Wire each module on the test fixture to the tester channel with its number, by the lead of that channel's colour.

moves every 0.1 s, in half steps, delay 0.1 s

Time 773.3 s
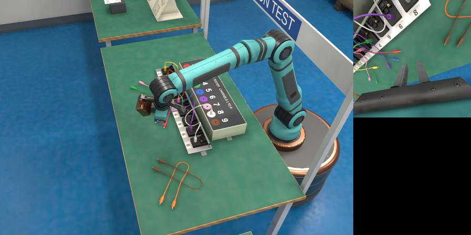C547 R481760482490597521485519403023

R507562367496536562500
R511562388494532557500
R512558409492526549500
R511544439493518535500
R508528463495512525500
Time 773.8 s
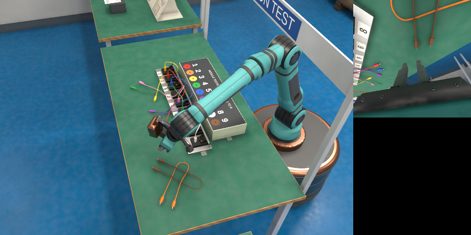C547 R482772459458587525458506409023

R506516482
R506508490498504508500
hold
R503500499
hold
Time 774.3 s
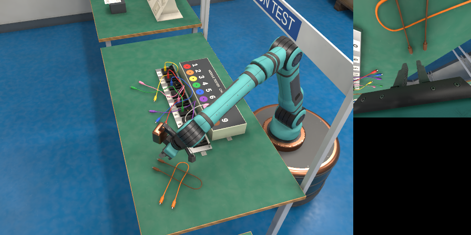C547 R483775455452584525454500411023

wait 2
R501500503502500504500
R498504503504500509500
R498512503509502517500
R495522504512502526500
R494536506517504531500
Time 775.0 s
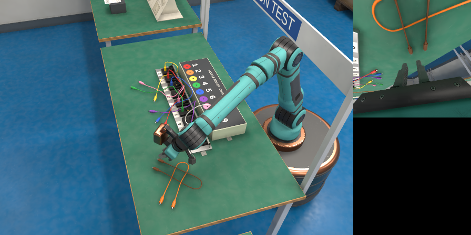C547 R483777455447580528453500412023

R494548506517504534500
R494552506515502530500
R497550505511500521500
R499540502506500513500
R502528501
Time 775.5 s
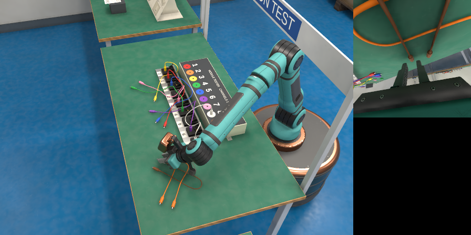C547 R481786456434566537452500412023

R502514501
hold
hold
hold
R501498503500500500476
hold
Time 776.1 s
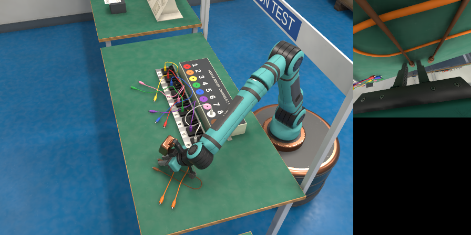C547 R481789455433564537452500413023

hold
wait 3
R502484501
R504466500
R511434493498498496500
R524408484497498494500
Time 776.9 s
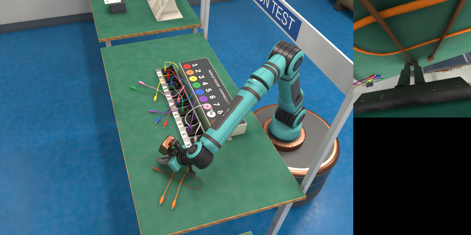C547 R481788455433564537451500413011

R542392464494494487500
R561392448492492482500
R577398432489488475500
R589408420487486471500
R595416414485486470500
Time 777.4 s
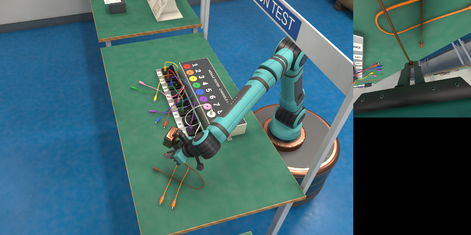C547 R490769448438571532455501411011

R598420409483484469500
R597420406483482466500
R593418406481482465500
R583406412481482465500
R571394419480482467500
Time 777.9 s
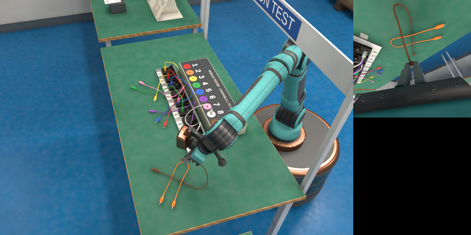C547 R509753430452586518465500406011

R551378433481482470500
R534366446481482473500
R516356461482484475500
R505354473483486478500
R495354481484486479500
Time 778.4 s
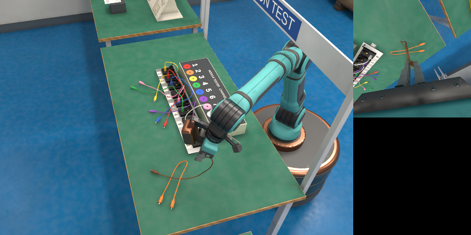C547 R518729416469595501476494403010

R489358487483486481500
R483372493485488482500
R482392499488490486500
R487424502490492489500
R491450504
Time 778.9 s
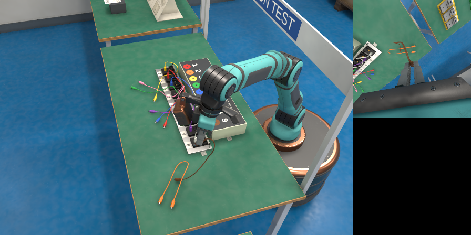C547 R516703412483598489484486402010

R494472506496498495500
R497482505
R498490503
hold
hold
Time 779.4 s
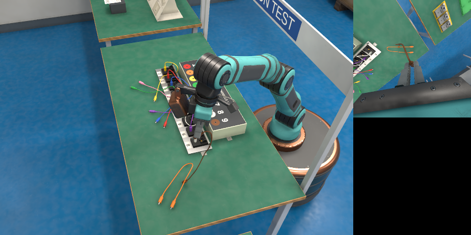C547 R515696413486598485486483402010

hold
hold
hold
R507492500
R512486495497498501500
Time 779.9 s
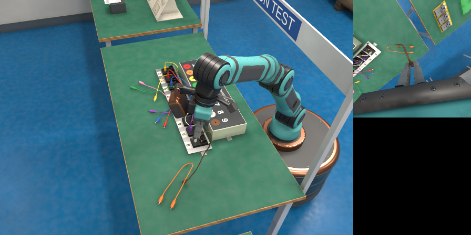C547 R515696413486598486485484402010

R522474490495498504500
R531464483491498507500
R538456479489500507500
R542454476489500507500
R539456477489500507500
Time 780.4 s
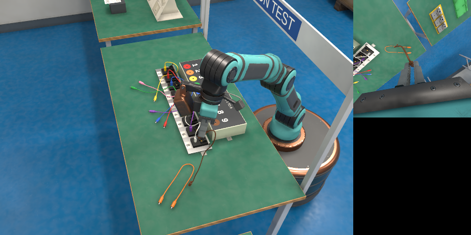C547 R519692410484597482487480403010

R536462479490500506500
R527470486
R518478492495500501500
hold
hold
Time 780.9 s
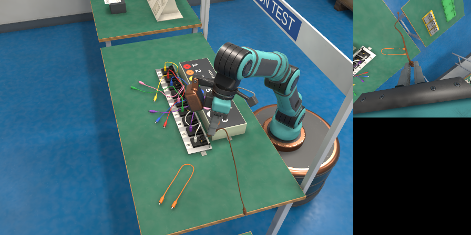C547 R525685405480595476488474404010

hold
hold
hold
hold
hold
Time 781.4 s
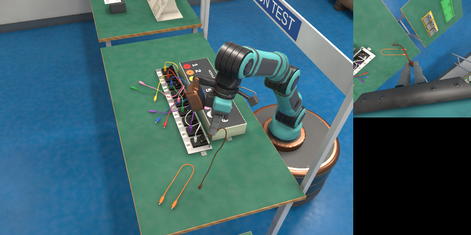C547 R525684405480595476488473405010

R504496505
hold
hold
hold
hold
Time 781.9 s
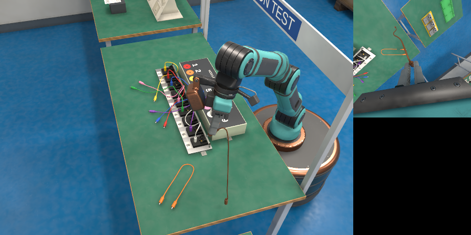C547 R525684405480595476488473405010

hold
hold
hold
hold
hold
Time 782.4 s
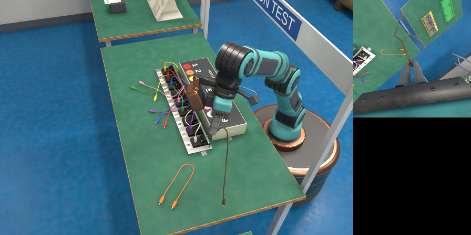C547 R525684405480595476488473405010

hold
R487498506497498501500
R468500511491496499500
R432502520482494499500
R400504531474490496500
